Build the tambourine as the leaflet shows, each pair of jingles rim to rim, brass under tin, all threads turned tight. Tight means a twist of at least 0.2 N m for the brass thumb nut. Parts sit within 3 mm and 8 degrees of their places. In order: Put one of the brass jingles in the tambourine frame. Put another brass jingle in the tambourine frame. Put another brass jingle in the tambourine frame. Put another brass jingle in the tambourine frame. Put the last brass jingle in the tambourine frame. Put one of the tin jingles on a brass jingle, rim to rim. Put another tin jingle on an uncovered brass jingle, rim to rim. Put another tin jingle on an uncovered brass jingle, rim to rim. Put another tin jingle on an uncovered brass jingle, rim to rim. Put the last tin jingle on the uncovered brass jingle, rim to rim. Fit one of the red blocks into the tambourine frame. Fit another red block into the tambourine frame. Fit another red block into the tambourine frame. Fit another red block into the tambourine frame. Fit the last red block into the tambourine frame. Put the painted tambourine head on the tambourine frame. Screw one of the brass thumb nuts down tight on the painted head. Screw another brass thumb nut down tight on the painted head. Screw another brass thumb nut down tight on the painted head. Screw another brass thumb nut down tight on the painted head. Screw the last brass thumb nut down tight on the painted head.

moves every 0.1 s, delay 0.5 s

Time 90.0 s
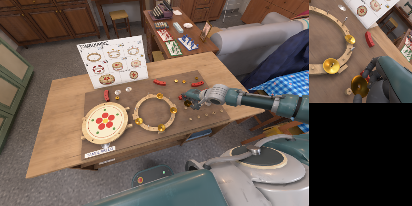C558 R545649342500600500441500581023t517521606i516573607m507544567r490541560l479540554e615560273

R431499510e449535533
R431500509e446530531
R432503508e443526528
R437509509e444523522
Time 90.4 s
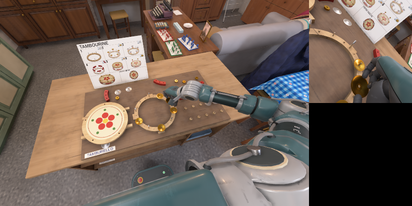C558 R517648347500600500441500581023t517521606i517573607m507544567r490541560l479540554e605581285

R449514511500501500500
R472520507
R492522501
R502516497501500500500
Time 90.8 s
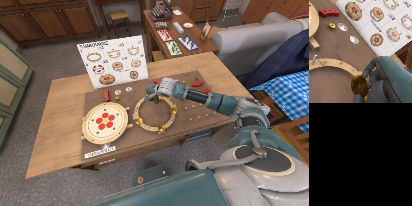C558 R490648351500600500441500581023t517521606i517573607m507544567r490541560l479540554e585596298

R502506498
hold
hold
R499500499
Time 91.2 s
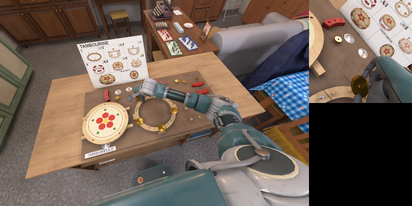C558 R474654354500600500442501581023t517521606i517573607m507544567r490541560l479540554e566604304

R500501499
R500503499
R500505499
R499505499
R499503499
